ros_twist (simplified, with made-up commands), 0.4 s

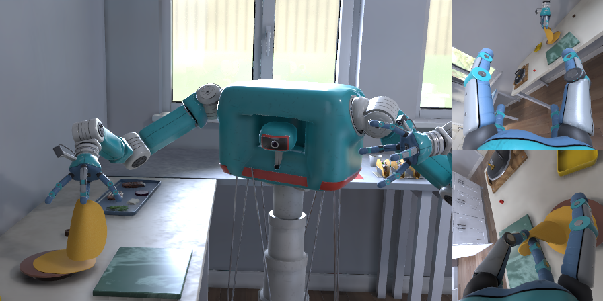R 646 -252 179, 57 49 -66, -50 -43 -75, 0, tips 0 -5 124, 83 0 118, 0 7 127, -83 0 118. L 303 360 317, 70 -70 -15, -71 -69 -11, 126, tips 0 73 123, 73 0 123, 0 -73 123, -73 0 123. Base. Camera 1505 676 569, -84 -51 -21, -52 85 2

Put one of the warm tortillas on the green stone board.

right_twist: {linear: {x: -0.026, y: 0.233, z: -0.012}, angular: {x: 0.04, y: -0.05, z: 0.37}}
right_gripper: {position: 0.000}
right_thumb: {thumb_x: 0.000, thumb_y: 0.000, thumb_z: 0.000}
right_index: {index_x: 0.000, index_y: 0.000, index_z: 0.000}
right_middle: {middle_x: 0.000, middle_y: 0.000, middle_z: 0.000}
right_ring: {ring_x: 0.000, ring_y: 0.000, ring_z: 0.000}
left_twist: {linear: {x: 0.001, y: 0.000, z: 0.000}, angular: {x: 0.00, y: 0.00, z: 0.00}}
left_gripper: {position: 0.126}
left_thumb: {thumb_x: 0.000, thumb_y: 0.000, thumb_z: 0.000}
left_index: {index_x: 0.000, index_y: 0.000, index_z: 0.000}
left_middle: {middle_x: 0.000, middle_y: 0.000, middle_z: 0.000}
left_ring: {ring_x: 0.000, ring_y: 0.000, ring_z: 0.000}
cmd_vel: {linear: {x: 0.000, y: 0.000}, angular: {z: 0.000}}
